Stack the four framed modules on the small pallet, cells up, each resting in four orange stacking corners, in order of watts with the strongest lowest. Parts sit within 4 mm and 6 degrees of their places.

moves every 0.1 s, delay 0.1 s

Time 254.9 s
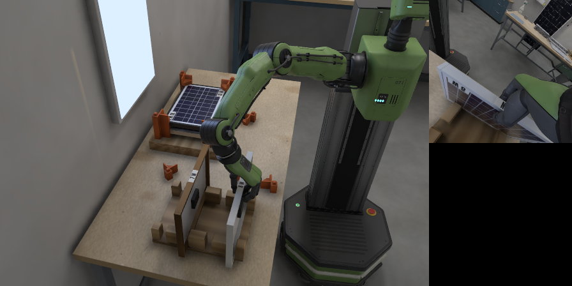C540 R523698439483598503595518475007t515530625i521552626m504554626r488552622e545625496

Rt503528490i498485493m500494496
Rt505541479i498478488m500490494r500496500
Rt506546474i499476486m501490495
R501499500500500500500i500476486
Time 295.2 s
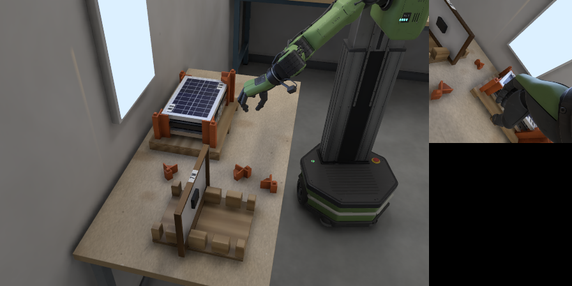C540 R540690526495597523400496498024t515527624i523566625m507566625r490540566e585665590

B533501545
R500499502 B522500529
B510500513
R498498504
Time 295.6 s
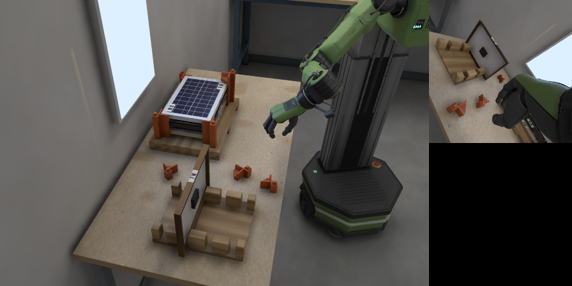C540 R556690496492597523401495486024t515527624i523566625m507566625r490540566e595665561

hold
hold
hold
hold
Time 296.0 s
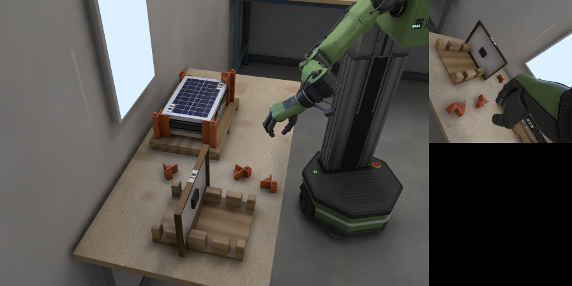C540 R556690497492597522401495486024t515527624i523566625m507566625r490540566e595665560

hold
hold
hold
hold
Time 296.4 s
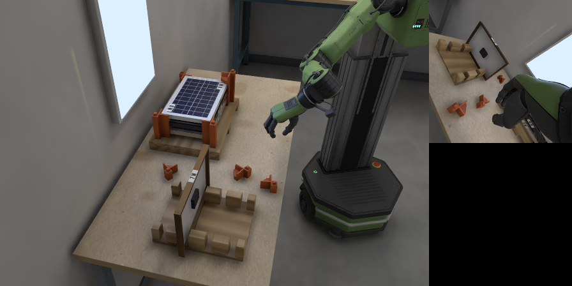C540 R556690496492597522401495486024t515527624i523566625m507566625r490540566e595665560

R499509497497503500500
R497520495494505500500
R495533493492508500500
R494543492489510500500
